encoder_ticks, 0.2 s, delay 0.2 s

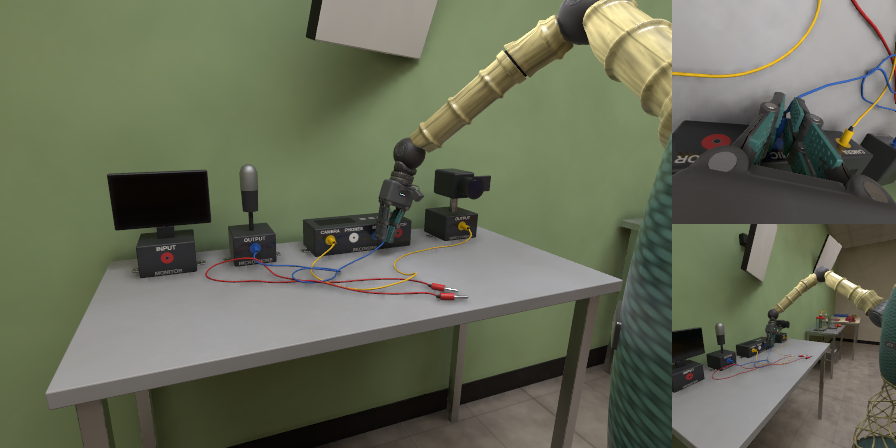R joints 142 43 1 96 -21 -43 21, 737 -482 58, 11 31 -94, 52 79 33, 11. Torso joints 546. Base. Camera 209 443 372, 58 -77 -26, -80 -60 0
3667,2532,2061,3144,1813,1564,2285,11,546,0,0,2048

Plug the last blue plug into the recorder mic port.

3654,2533,2071,3122,1816,1553,2277,0,546,0,0,2048
